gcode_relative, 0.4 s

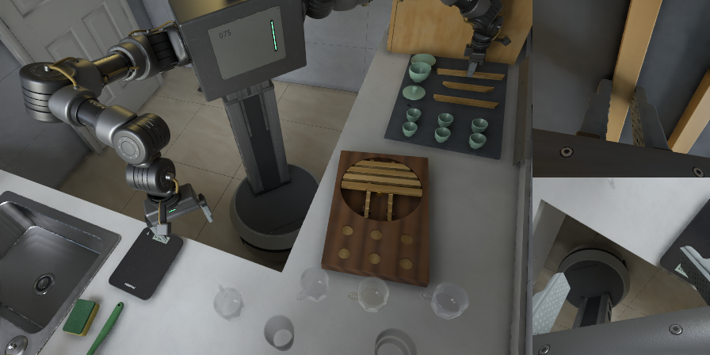R 549 -343 297, 0 0 -100, 0 -100 0, 110. L 177 862 31, 0 0 -100, 73 -68 0, 20. Base. Camera 1067 -204 1010, -62 10 -78, 35 92 -16

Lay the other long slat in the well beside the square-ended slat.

T2 G91 G1 X2.5 Y-4.2 Z46.2 A-0.3 B-0.4 C0.5 S16.1
